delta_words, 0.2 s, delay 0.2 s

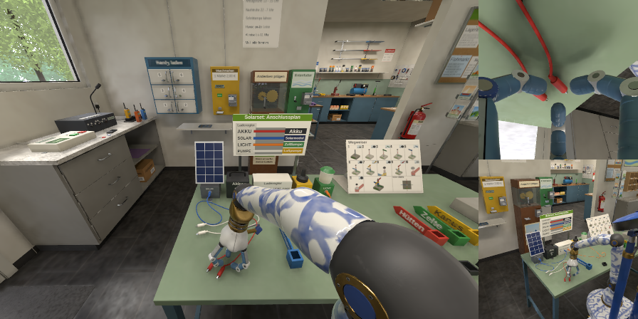R -40 533 317, -23 96 -15, -2 -16 -99, 29, tips 0 -22 132, 20 12 133, -20 11 133. Base. Camera 1328, 0 45 90, 100 0 0

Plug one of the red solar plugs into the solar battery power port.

R left 3 down 8 near 3 tipaway 0t500500500i500500500m499501501 B500500500
